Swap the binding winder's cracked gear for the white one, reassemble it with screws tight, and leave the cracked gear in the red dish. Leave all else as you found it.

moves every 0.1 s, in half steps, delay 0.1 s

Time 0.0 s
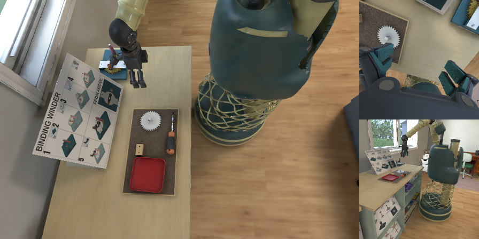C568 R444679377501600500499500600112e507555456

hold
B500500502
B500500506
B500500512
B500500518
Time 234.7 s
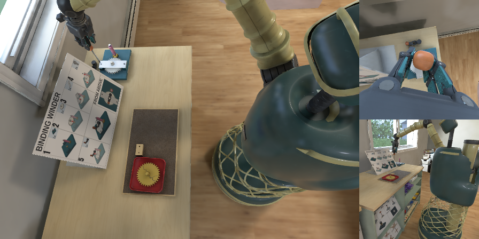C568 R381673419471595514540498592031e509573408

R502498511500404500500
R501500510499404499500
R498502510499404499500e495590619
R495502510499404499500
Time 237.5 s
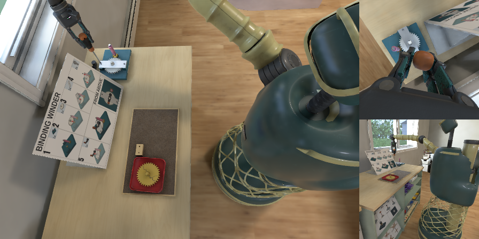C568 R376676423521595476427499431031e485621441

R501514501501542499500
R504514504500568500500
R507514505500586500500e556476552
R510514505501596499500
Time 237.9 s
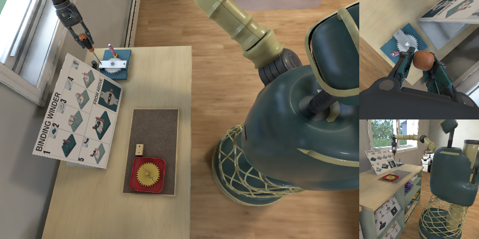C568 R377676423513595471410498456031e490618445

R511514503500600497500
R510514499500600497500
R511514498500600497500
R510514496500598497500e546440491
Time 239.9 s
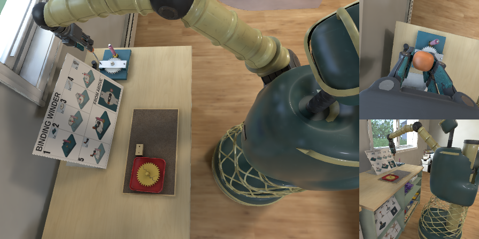C568 R377677418508595530597499477031e485589372

R493506510501606501500
R497492506501568501500
R501478501
R506474497503480503500
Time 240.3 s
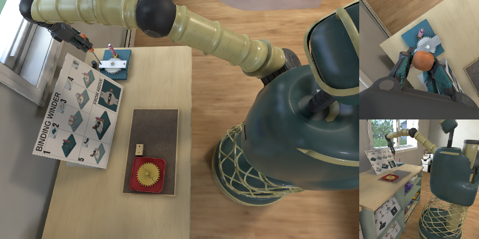C568 R375677420527595517559498419031e474604374

R509484492501446501500e532454487
R510494493500418500500
R511498498500400500500
R510496496500392500500
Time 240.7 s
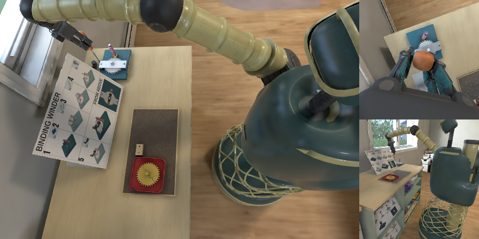C568 R377673419518595526584499446031e480595371

R510496496500388500500
R510498499500388500500e573432561
R510498499500390500500e571442592
R508498500500390500500
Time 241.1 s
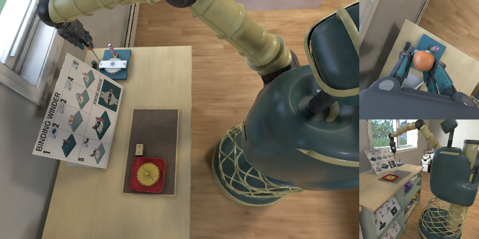C568 R379673419493595531596499527031e495579378

R508498503497390500500
R507500507497394500500
R505500509500400500500
R501500507500402500500e533542657
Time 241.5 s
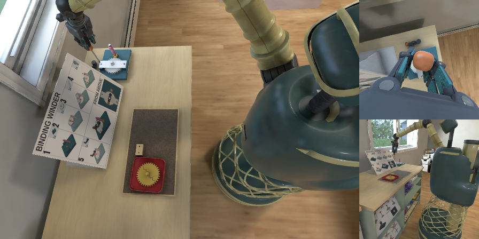C568 R380673419472595515545499589031e508573405

R501500507499402499500
R502500511499402499500
R500500511499402499500
R498500507499404499500
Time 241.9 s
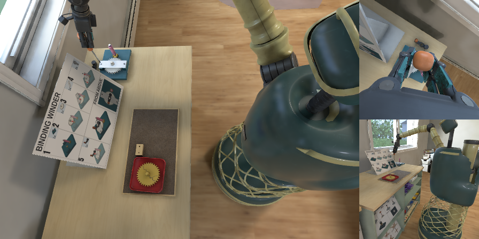C568 R381673421470595493471498596031e514585437

R495502507500404500500
R495502507500404500500
R494502503499402499500e449576525
R494500500499400499500
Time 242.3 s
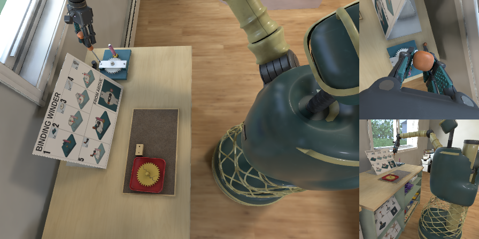C568 R380673422483595474414498551031e509602452

R492502500500400500500
R493502495500400500500
R495500494501406499500
R493500493501420499500
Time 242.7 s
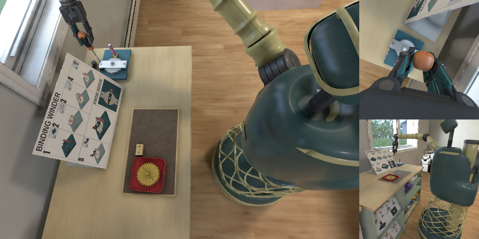C568 R379673423506595469403498477031e496614449

R496500493501438499500
R497500494501458499500
R499500496501478499500
R500498497500492500500
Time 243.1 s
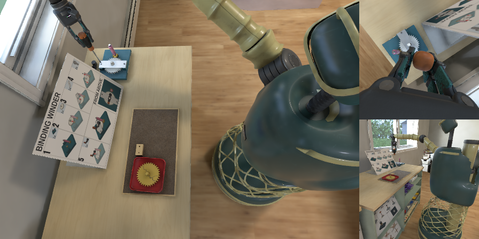C568 R378673422520595475424499435031e487619441

hold
hold
hold
R494504503
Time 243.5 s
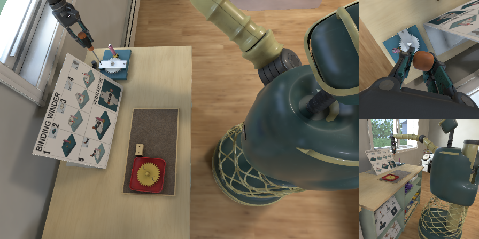C568 R377673422521595476427499432031e486619440

R490508509501500501500
R494510505
R501510499
R504506496
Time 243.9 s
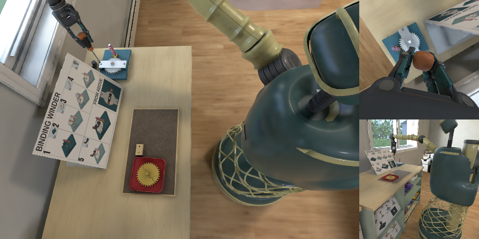C568 R376675423521595476427499432031e485620440

R503506497e501508507
R501510499
R501512501500504500500
R503508503500526497500
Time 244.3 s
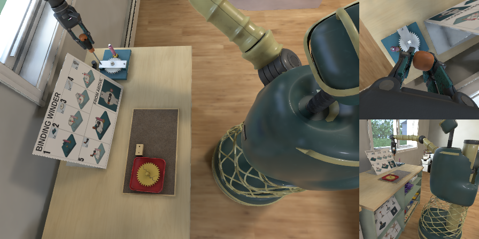C568 R376677422520595476427498432031e485621441

R504508504500552497500
R506508503501574499500
R508508503501592499500
R510508502500600497500e565462544
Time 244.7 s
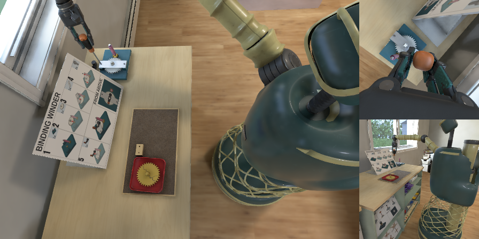C568 R377677423508595470405498470031e491618447

R513508502500600497500e562458535
R510508499499598496500
R510508496499598496500
R509508495499598496500
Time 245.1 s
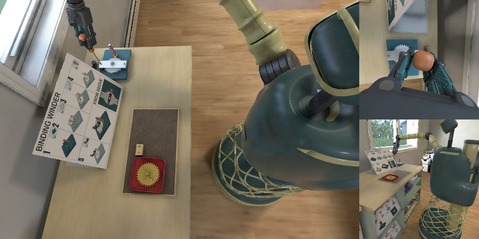C568 R379677423484595472410498544031e505608454

R509508495499596496500
R507508493499596496500
R505508490499596496500e504422410
R502510490499596496500
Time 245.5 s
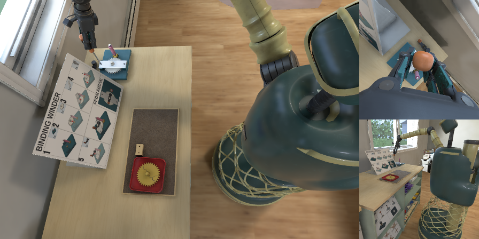C568 R380677421470595489462499593031e513591444

R499510490497598497500
R498510491500600497500
R496510490500602497500
R493510490500604497500e447488339
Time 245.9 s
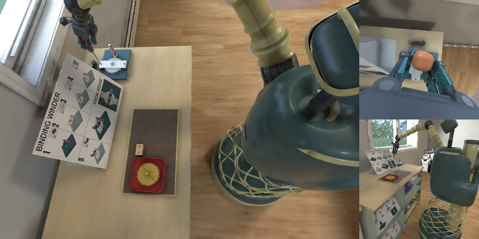C568 R380677420470595511535500594031e510576417

R493510493502606496500e438512350
R490510495500610497500e432532367
R490510498500612497500e428548387
R489510500501612499500e426564411
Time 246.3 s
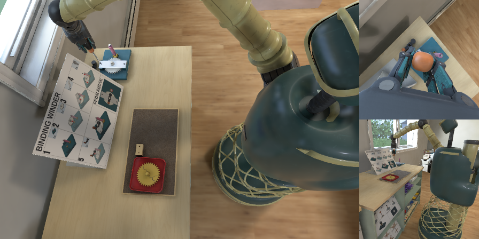C568 R379677418485595527587500548031e498577386

R489508502501610499500
R490508504500610500500
R491508505500610500500
R493508507500610500500
